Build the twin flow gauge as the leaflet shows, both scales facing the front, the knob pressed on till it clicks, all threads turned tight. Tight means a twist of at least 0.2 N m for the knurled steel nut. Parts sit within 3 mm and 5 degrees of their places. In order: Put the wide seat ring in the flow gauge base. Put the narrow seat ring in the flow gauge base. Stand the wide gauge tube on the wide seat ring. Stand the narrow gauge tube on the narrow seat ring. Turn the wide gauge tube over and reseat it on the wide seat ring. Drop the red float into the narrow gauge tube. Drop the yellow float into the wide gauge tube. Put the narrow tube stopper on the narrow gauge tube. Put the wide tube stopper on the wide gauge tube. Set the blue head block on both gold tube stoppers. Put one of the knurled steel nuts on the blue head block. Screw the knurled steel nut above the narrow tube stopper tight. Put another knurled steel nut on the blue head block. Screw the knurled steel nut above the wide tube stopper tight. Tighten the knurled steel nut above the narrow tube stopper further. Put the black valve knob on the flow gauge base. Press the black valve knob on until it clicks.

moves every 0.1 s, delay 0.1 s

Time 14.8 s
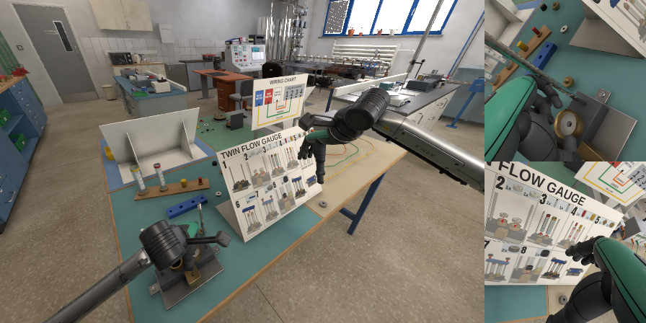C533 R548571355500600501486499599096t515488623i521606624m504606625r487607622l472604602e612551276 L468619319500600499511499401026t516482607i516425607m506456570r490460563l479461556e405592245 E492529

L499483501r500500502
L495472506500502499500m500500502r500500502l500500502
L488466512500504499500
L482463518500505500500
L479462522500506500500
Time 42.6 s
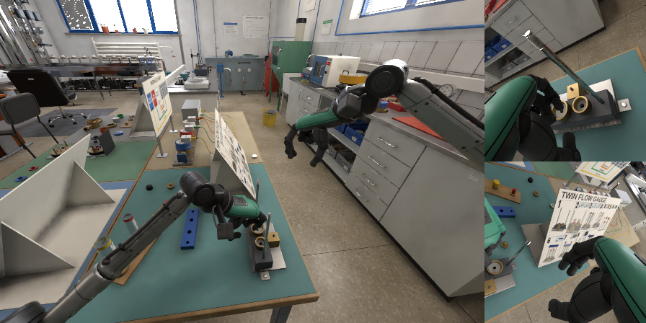C533 R533559345501600505425497566043t515518624i524576625m506575625r490540566l478539560e609551280 L499605325501600501412501452020t516478607i517429608m506457574r490460566l479461559e419588263 E492529

R450513485503488500500 L451475494499491500500
R450513485503488499500 L451475495499491500500
R449513485503489499500 L451475495499492501500
R448513485503489500500 L451475494499492501500
R449513485503489500500 L450474494499491500500
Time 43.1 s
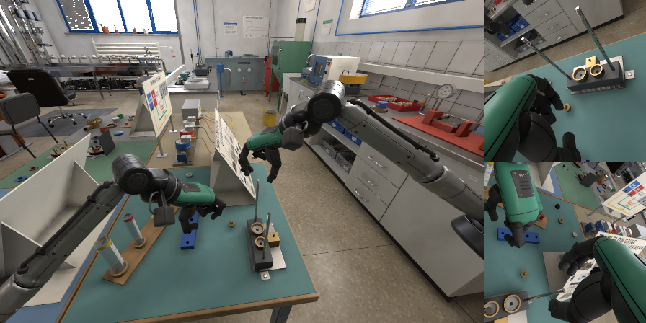C533 R505566337501599511412496548043t515518624i524576625m506575625r490540566l478539560e595557291 L472591322501600501421501439020t516478607i517429608m506457574r490460566l479461559e402584255 E492529

R449513485503489500500e470506517 L450474494500491500500
R449513485503488500500 L451474495500491500500
R450513485503488500500 L451475495499492501500
R450512485503489500500 L451474495499492501500
R450513485503489500500 L451474494499491500500
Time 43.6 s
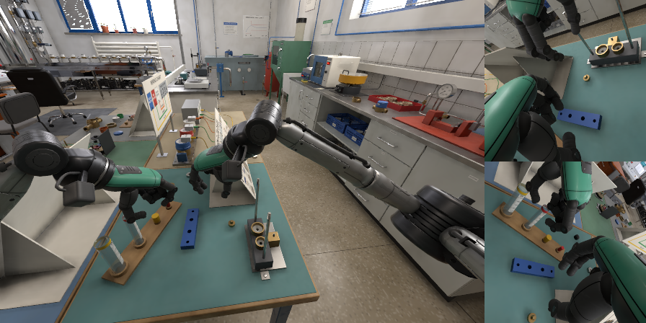C533 R477573329499599516404495528043t515518624i524576625m506575625r490540566l478539560e577560299 L446577319500600501432501427020t516478607i517429608m506457574r490460566l479461559e389576245 E492529

R449513484503489500500 L451475494499491500500
R449513484503489500500 L451475494500492500500
R450513485503489500500 L451474494500492501500e488486486
R450513486503489500500 L452474494500491501500
R450513486503488500500 L452475494499491500500
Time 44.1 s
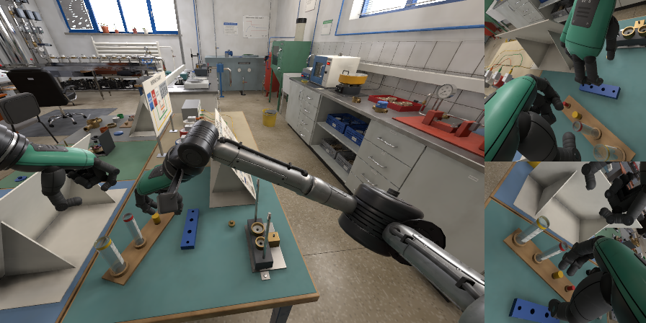C533 R450581321497598520400495507043t515518624i524576625m506575625r490540566l478539560e554562302 L419564316500600501445501417020t516478607i517429608m506457574r490460566l479461559e381568237 E492529

R450513485503488500500 L452475495499491500500
R450512486503489500500 L452475495500492501500
R454512487503490500500e462491495 L456477494500492501500
R459511488503491501500e469481498 L461479495500493500500
R469510491502493501500e477481498 L468482496500494500500
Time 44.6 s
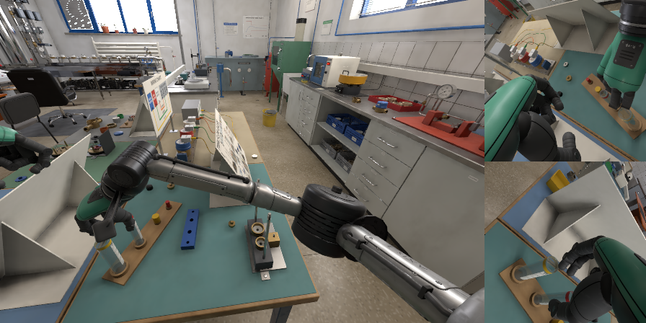C533 R424588314494597524401497486043t515518624i524576625m506575625r490540566l478539560e533557300 L395551314501600500458500409020t516478607i517429608m506457574r490460566l479461559e377560233 E492529

R480513495501496501500e485488498 L474486497500495501500e493482491
R490512498501498501500e493494499 L483491498e493483490
R497506500e499498500 L493495499e496491495
L499498500500499500500
hold
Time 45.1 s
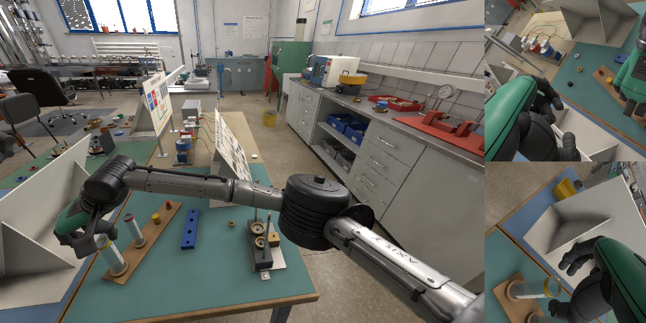C533 R418592312492596525402497482043t515518624i524576625m506575625r490540566l478539560e528553299 L387547313500600500463500407020t516478607i517429608m506457574r490460566l479461559e375554230 E492529

hold
R498507504500502500500e498497500
R496515507499505500500e496494500
R497518505e497493501
R499516502e499494501
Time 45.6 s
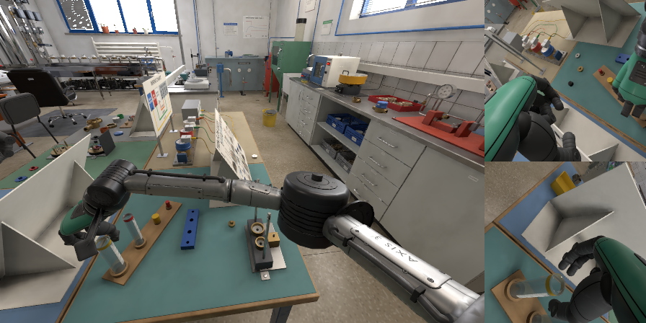C533 R417597314494597525401497487043t515518624i524576625m506575625r490540566l478539560e527551299 L387547313500600500463500407020t516478607i517429608m506457574r490460566l479461559e375554230 E492529

R500510500e500498500 L501500500
Re501498500
hold
hold
Rt500503500i500497500m500497500
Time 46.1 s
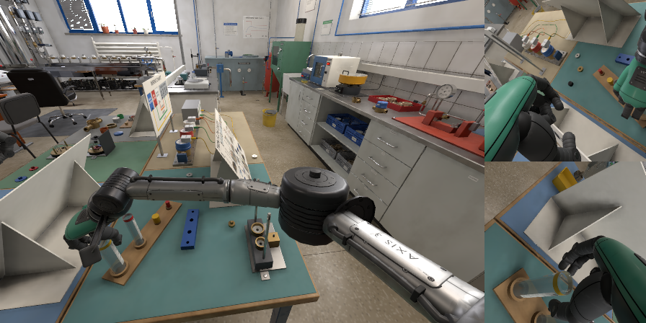C533 R416600314493597525401497486043t515518624i524576625m506575625r490540566l478539560e527551300 L387547313500600500463500407020t516478607i517429608m506457574r490460566l479461559e375554229 E492529

Rt500508500i500492500m500492500
Rt500512500i500488500m500488500
Rt500511500i500488500m500489500
Rt499500500i499500500m500495500
Rt500504499i499498499m500499499
Rt501513496i499495498m500496497r500501498l501501498
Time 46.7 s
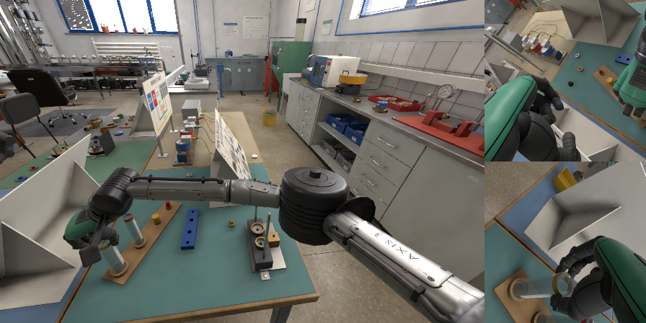C533 R416600314493597525401497486027t515524625i523568626m506565626r490540566l478539560e527551300 L387547313500600500463500407020t516478607i517429608m506457574r490460566l479461559e375554230 E492529

Rt502520495i499491498m500493497r500500497
R501498500t502515496i499492498m500494498r500500497l501501497
R502489501m500494498r500500497
R505480502500501500500i499491498r500500497l501500498
R518479504500502500500r500500497l500500498
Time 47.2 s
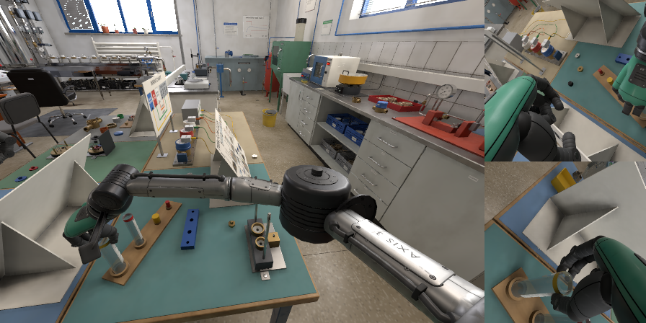C533 R418596315493597525401497487025t515527624i524568626m506565625r490540562l479540556e528549300 L387547313500600500463500407020t516478607i517429608m506457574r490460566l479461559e375554229 E492529

R533482508500503500500
R545487511500503500500t501515496m500493497r500500497l500500498
R551492513500503500500t502517495i498490497m500492497l500501498e549496510
R552493513500504500500t502519495i498489497m500491497r500501497l500501498e551497506
R552493513499504499500t502520494i498488497l500501498e549497502
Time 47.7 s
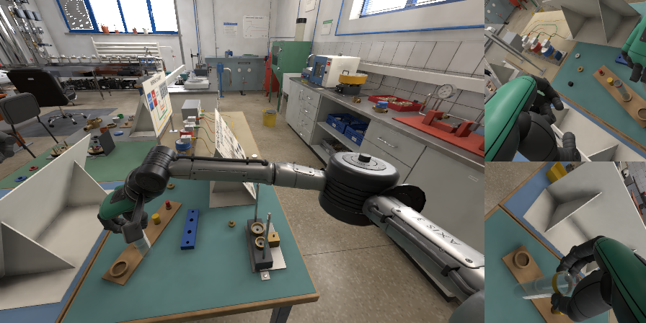C533 R440589321494596526400496493024t515527624i524567625m506564625r490540558l478541553e551547305 L387547313500600500463500407020t516478607i517429608m506457574r490460566l479461559e375554229 E492529

R552493513499503499500l500501498e548496499
R552494513500503499500r500501499e549497495
R552494513499504499500e546497492
R552494513499504499500e545496489
R552494512499504499500r499501499
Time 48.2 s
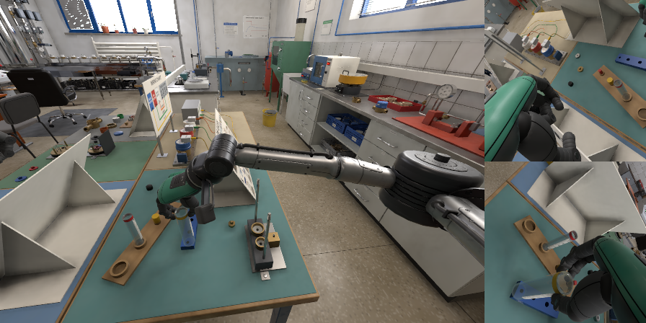C533 R468586328496597526400496500024t515527624i524567626m507564625r490542557l478542551e577545302 L387547313500600500463500407020t516478607i517429608m506457574r490460566l479461559e375554229 E492529

R552493512500504499500
R552493513500504500500
R552494513499503500500
R551494513499503499500
R549494513500504499500e532493476
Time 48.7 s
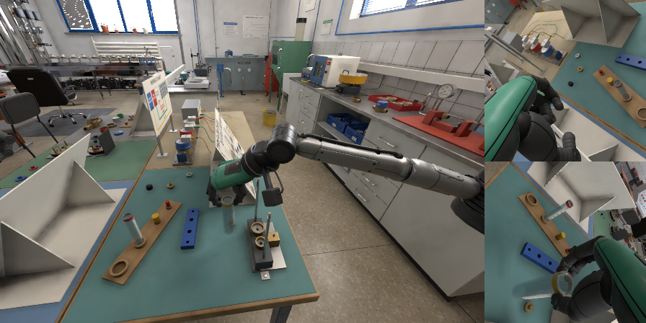C533 R496582334498597526400496507024t515527624i524567626m507564625r490542556l478542551e599544291 L387547313500600500463500407020t516478607i517429608m506457574r490460566l479461559e375554229 E492529

R545495512
R538496510499503500500t502517495i499490497m499493497r500501500
R527502507t502515496i499491497m499494497
R517508504500501499500t502514497i499492498m499494498
R508506502m500495498
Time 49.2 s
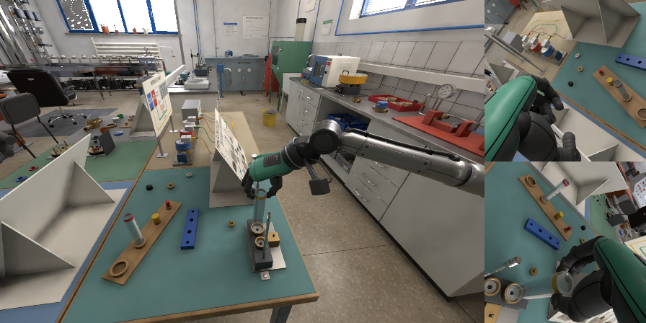C533 R514582339499597526401496511024t515527624i524567625m506564625r490543556l478542551e609543282 L387547313500600500463500407020t516478607i517429608m506457574r490460566l479461559e374554229 E492529

R502502501
R500500500
hold
hold
R500501500499501500500
R499502501
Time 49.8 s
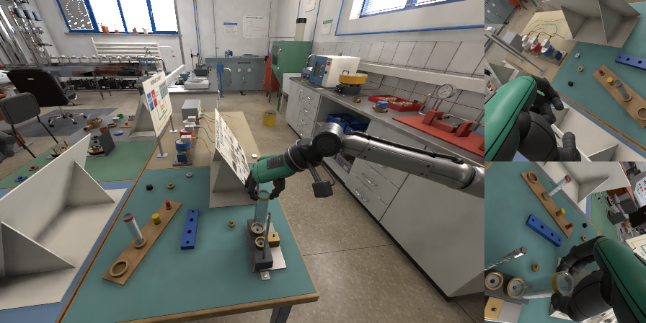C533 R514583339500597526401497511025t515527624i524567626m506564625r490543556l478542551e609543282 L387547313500600500463500407020t516478607i517429608m506457574r490460566l479461559e375554229 E492529

R498502501498501500500
R498502501498501500500
R499502501499502500500
R499502501499502500500
R498502501498501500500
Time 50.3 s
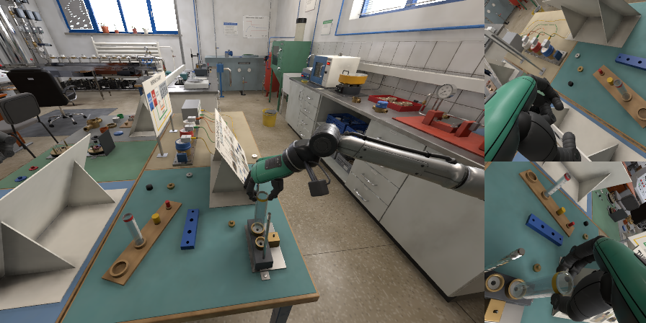C533 R514585340501597523401497514025t515527624i524568626m506564625r490543556l478542551e608543283 L387547313500600500463500407020t516478607i517429608m506457574r490460566l479461559e375554229 E492529

R498502501498501500500
R499502501499501500500
R499502501499501500500
R499502501499501500500
R499503501499501500500
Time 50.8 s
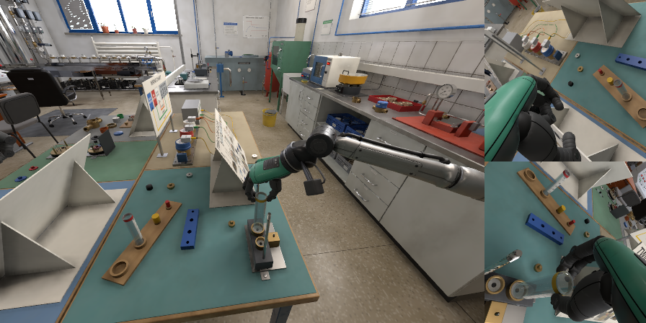C533 R513586340501598520401498516025t515527624i524568626m506564625r490543556l478542551e607544284 L387547313500600500463500407020t516478607i517429608m506457574r490460566l479461559e375554229 E492529

R499504501
R499505500
R500505500
R500505499
R501505500
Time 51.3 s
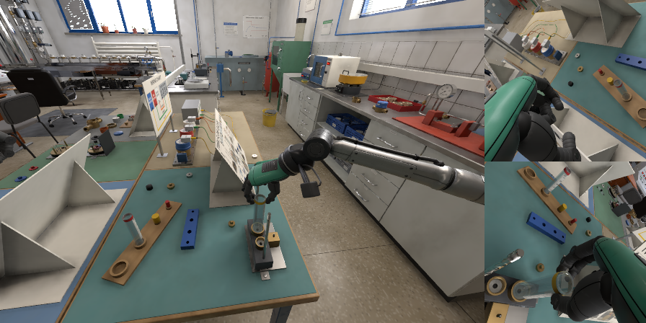C533 R513588341501598519401498517025t515527624i524568626m506564625r490543556l478542551e606545284 L387547313500600500463500407020t516478607i517429608m506457574r490460566l479461559e375554229 E492529

R500499500t502516495i499490497m500494498
Rt502517495
R500500500
hold
hold
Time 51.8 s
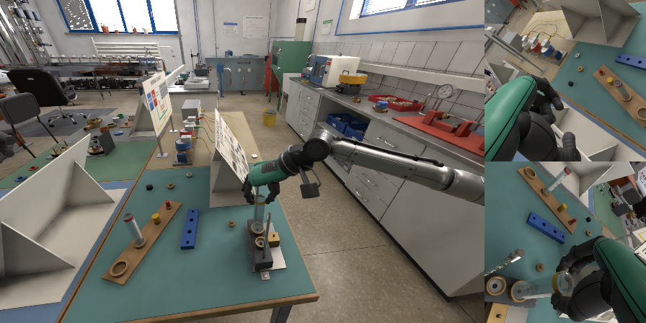C533 R513588341501598519401498517024t515527624i525567625m506564625r490543556l478542551e606545284 L387547313500600500463500407020t516478607i517429608m506457574r490460566l479461559e375554229 E492529

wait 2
R501501500
R501503500
R500505500t503518494i498489497m500493497
R500500500500500500500t503520494i498488497m500492497
R501499500499500500500
hold
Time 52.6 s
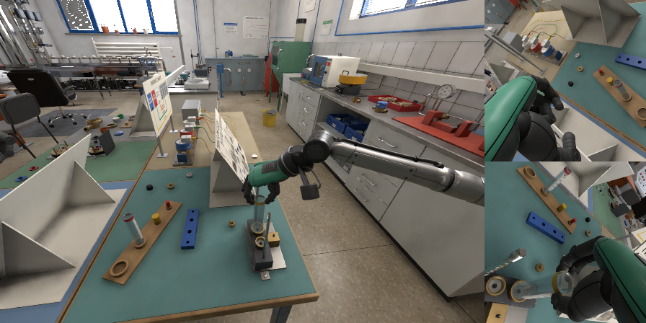C533 R513588341501598520401498517024t515527624i525567625m506564625r490543556l478542551e607545284 L387547313500600500463500407020t516478607i517429608m506457574r490460566l479461559e375554230 E492529

R500500500
hold
hold
R500499500
R500496500
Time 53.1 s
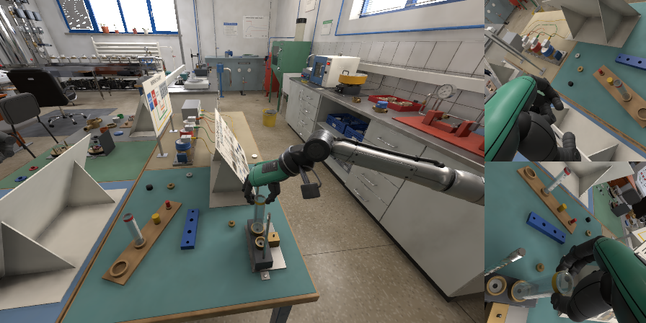C533 R513588341501598519401498517024t515527624i525567626m506564625r490543556l478542551e607545284 L387547313500600500463500407020t516478607i517429608m506457574r490460566l479461559e375554229 E492529

R500494500
R500495499
hold
hold
hold
R500500501
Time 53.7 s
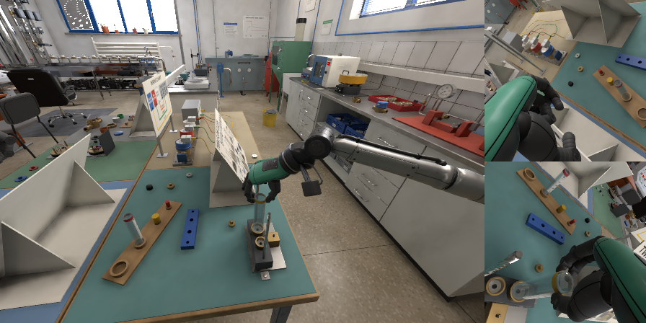C533 R513587340501598519401498517024t515527624i525567626m506564625r490543556l478542551e607545284 L387547313500600500463500407020t516478607i517429608m506457574r490460566l479461559e375554229 E492529

R500500501500501500500
R500501501500502500500
R500501501500502500500
R500501501500502501500
R500502501500502501500
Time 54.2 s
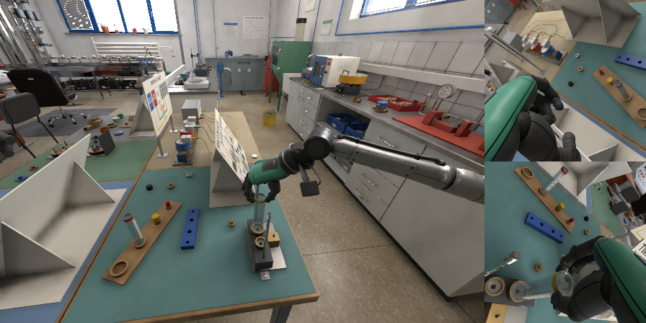C533 R513587341501598520402497519024t515527624i525567626m506564625r490543556l478542551e607545284 L387547313500600500463500407020t516478607i517429608m506457574r490460566l479461559e375554230 E492529

R501503501
R501504501500501500500
R501505501
R501505501
R500498500
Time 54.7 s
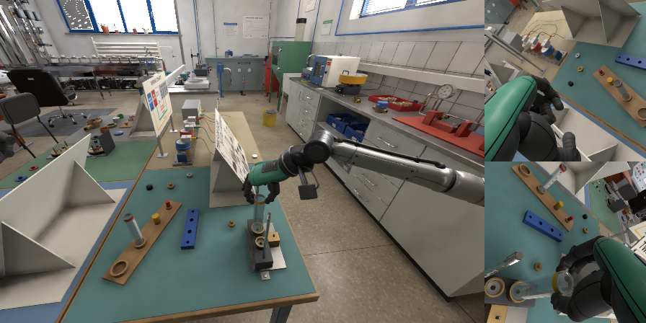C533 R513589341501598520402497521024t515527624i525567626m506564625r490543556l478542551e607545284 L387547313500600500463500407020t516478607i517429608m506457574r490460566l479461559e375554230 E492529

R501498501
R500499501
hold
hold
hold
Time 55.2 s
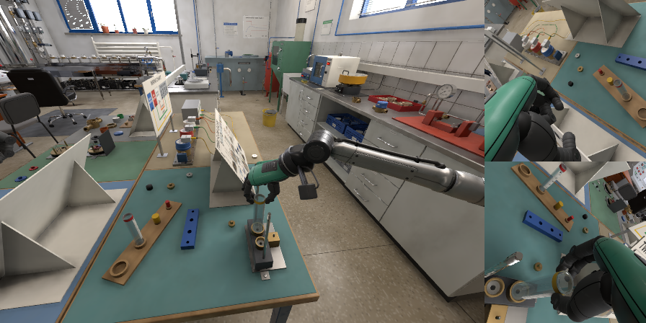C533 R512588341501598520402497521024t515527624i525567626m506564625r490543556l478542551e607545284 L387547313500600500463500407020t516478607i517429608m506457574r490460566l479461559e375554230 E492529

R501496501
R501494501
R501495501
hold
R501499501
hold
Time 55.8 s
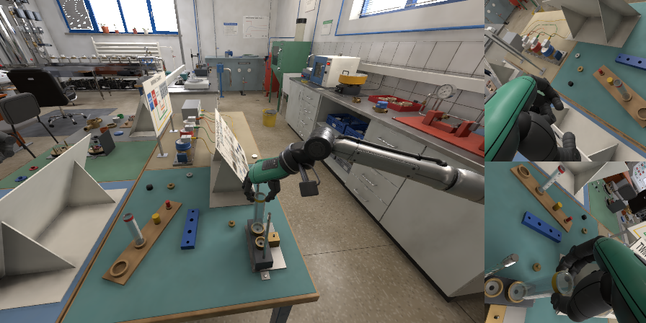C533 R513586341501598520402497521024t515527624i525567626m506564625r490543556l478542551e607545284 L387547313500600500463500407020t516478607i517429608m506457574r490460566l479461559e375554230 E492529

hold
R501502501
R501503501500499501500
R501505501
R501499501499500500500
R501498501
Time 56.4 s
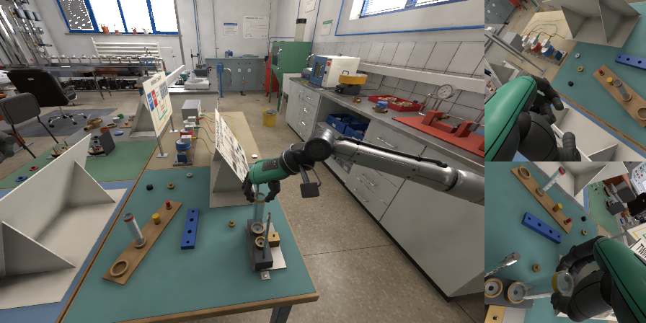C533 R513587341500598520402496520024t515527624i525567626m506564625r490543556l478542551e607545284 L387547313500600500463500407020t516478607i517429608m506457574r490460566l479461559e375554230 E492529

hold
hold
Rt503519494i497487496m500493498
hold
R500501499500500500500
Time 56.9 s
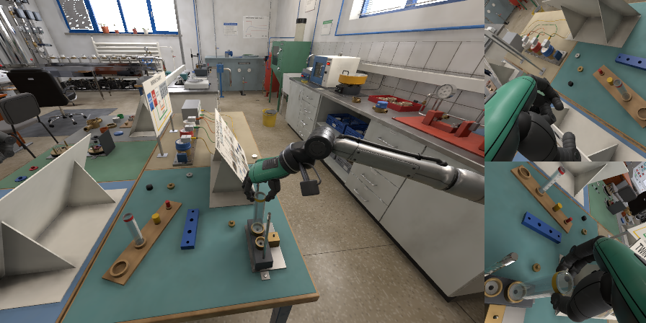C533 R513586341500598520402496520024t516527624i524567625m506564625r490543556l478542551e607545284 L387547313500600500463500407020t516478607i517429608m506457574r490460566l479461559e375554230 E492529

R500501496502499500500
R500501494504498500500
R500501493504498500500t502516496i499489497m500494498
R500501495503499500500t501513497i499490498m500496499
R500500498
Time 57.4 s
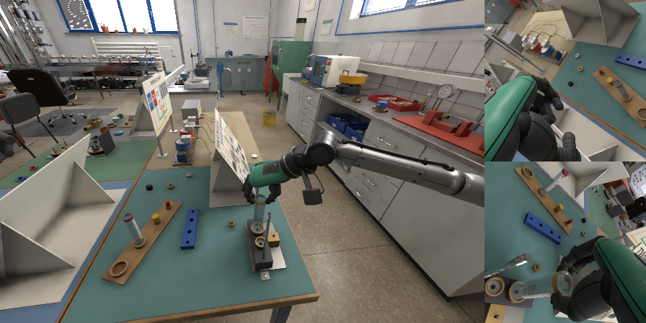C533 R513587339500597526402495517025t516527624i524567626m507564626r490543556l478542551e608545282 L387547313500600500463500407020t516478607i517429608m506457574r490460566l479461559e375554230 E492529

Ri499490497
hold
hold
R500500499502501501500
R500500499503503501500
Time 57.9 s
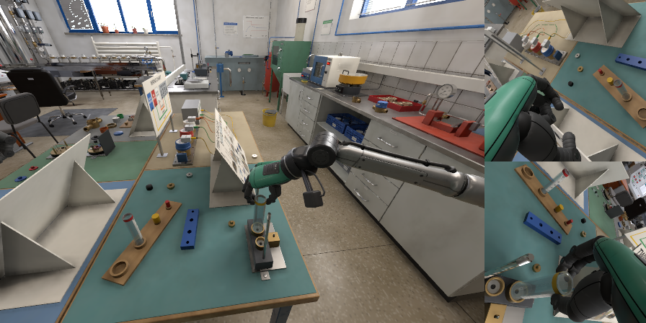C533 R513587339500596527402495518025t515526624i524567625m507564626r490543556l478542551e609545281 L387547313500600500463500407020t516478607i517429608m506457574r490460566l479461559e375554229 E492529

hold
R500500500501501500500
hold
hold
R501498502t503515496i498491498
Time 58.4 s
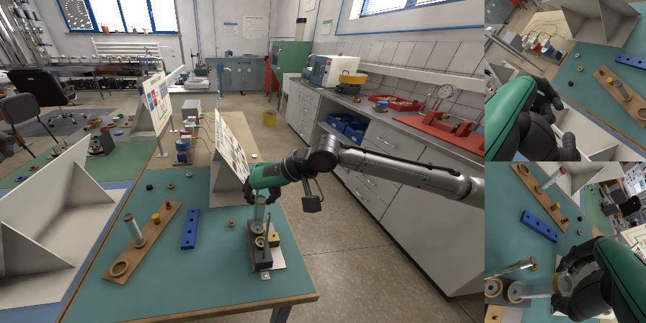C533 R512587339500596529402494520025t515526624i524567625m507564626r490543556l478542551e609545281 L387547313500600500463500407020t516478607i517429608m506457574r490460566l479461559e375554229 E492529

R502497504
R501497503
hold
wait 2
R500500500
R500502499
